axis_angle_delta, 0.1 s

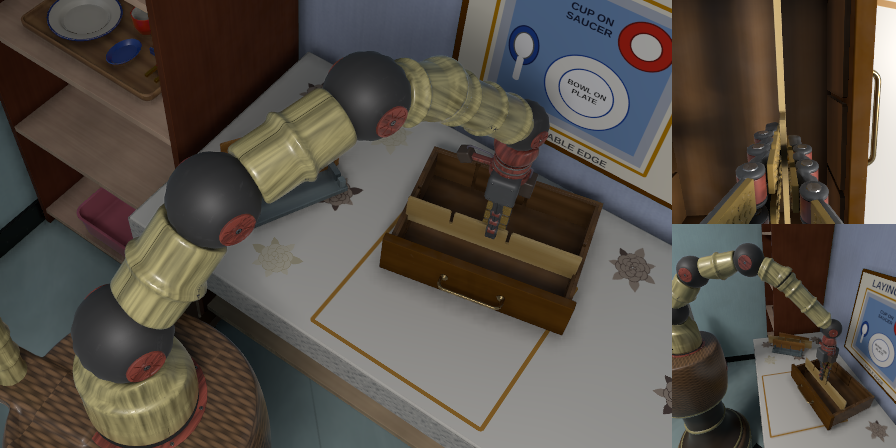R 660 -316 127, 0 0 -100, -100 -7 0, 4. Base. Camera -355 -478 1471, 53 25 -81, 46 -88 3

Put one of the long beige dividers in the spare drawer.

position: 0.1 0.0 -2.4; rotation: -0.10 0.00 -1.00 0.2; gripper: 0.0
base: 0.0 0.0 0.0
